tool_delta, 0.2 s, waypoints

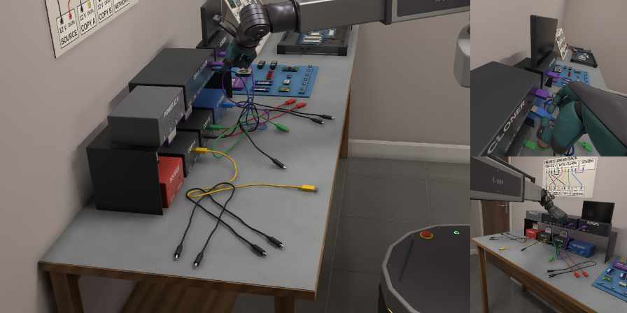R -55 584 1650, -49 87 7, 22 5 97, 0, tips 20 33 107, 20 54 104, 7 33 70, -8 29 64, -17 31 57. Base. Camera 777, -2 46 89, 100 4 0

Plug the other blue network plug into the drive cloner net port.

R498500506500500500500t500519484i505479481m500500500r500500499l501500501
